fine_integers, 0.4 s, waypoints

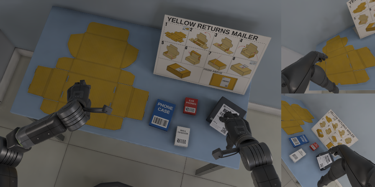R 351 -489 1015, 0 0 -100, 100 0 0, 96, tips 15 -12 123, 21 106 124, 4 106 125, -13 107 122, -28 104 102. L 509 -3 1012, 0 0 -100, -100 0 0, 96, tips 15 12 123, 21 -106 124, 4 -106 125, -13 -107 122, -28 -104 102. Base. Camera 163 -166 2082, 32 -3 -95, -8 -100 1
35072,-48870,101520,-22176,-22230,-20,9600,1493,-1202,12307,2112,10564,12424,394,10632,12533,-1255,10667,12163,-2816,10435,10223,50863,-332,101220,22215,-22199,-14,9600,1509,1200,12309,2107,-10570,12422,399,-10625,12528,-1252,-10685,12156,-2814,-10441,10219,0,0,0

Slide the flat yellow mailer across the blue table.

35241,-48963,101442,-22175,-22199,-32,9600,1492,-1200,12307,2112,10562,12425,393,10631,12533,-1256,10666,12164,-2816,10434,10224,50999,-440,101149,22215,-22199,-54,9600,1509,1200,12309,2107,-10570,12422,399,-10625,12528,-1252,-10685,12156,-2814,-10441,10219,3482,10604,-1576
